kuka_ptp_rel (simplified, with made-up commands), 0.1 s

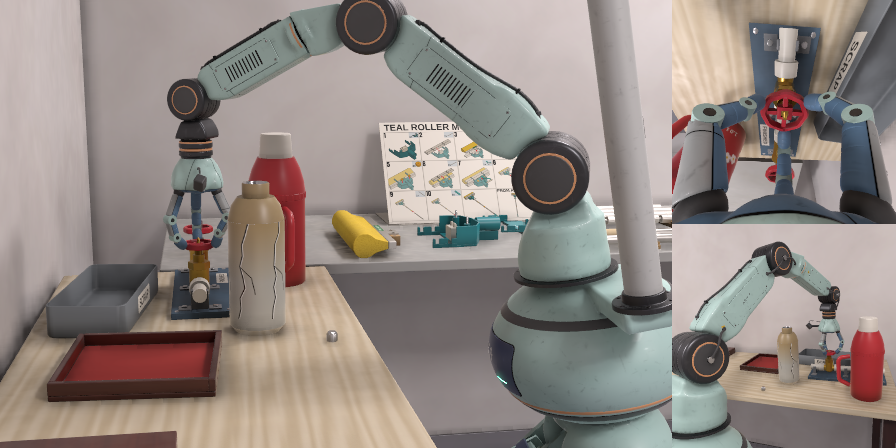R joints 19 35 73 4 62 0, 546 -192 903, 0 0 -100, 94 -35 0, 51, tips 0 -32 146, 29 17 146, -29 17 146. Torso joints 201. Base. Camera 373 1413 1227, -5 -98 -18, -100 5 0

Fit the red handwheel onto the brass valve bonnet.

GRIP(36.0)
SET_index({index_x 1.6, index_y 0.5, index_z 1.0})
SET_middle({middle_x -1.4, middle_y 0.7, middle_z 1.0})
